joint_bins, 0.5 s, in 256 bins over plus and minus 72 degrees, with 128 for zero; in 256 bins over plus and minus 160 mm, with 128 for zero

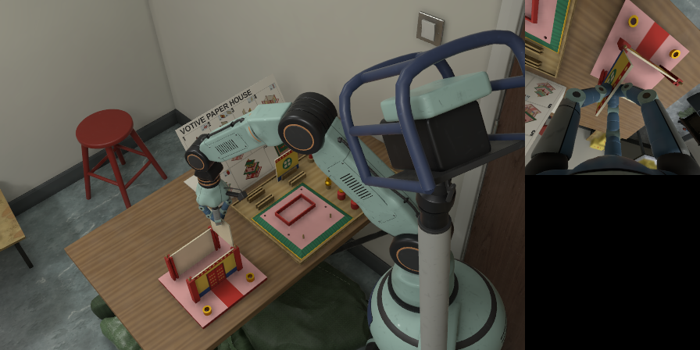R joints 8 33 89 1 52 -68, 541 -79 200, 1 0 -100, 51 86 0, 0, tips 0 -9 146, 6 4 145, -5 4 145. Torso joints 298. Base. Camera -25 841 1376, 29 -66 -69, -94 -32 -10

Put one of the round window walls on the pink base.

128 138 131 128 115 128 53 128 128 128 128 128 128 128 128 128 128 128 128 128
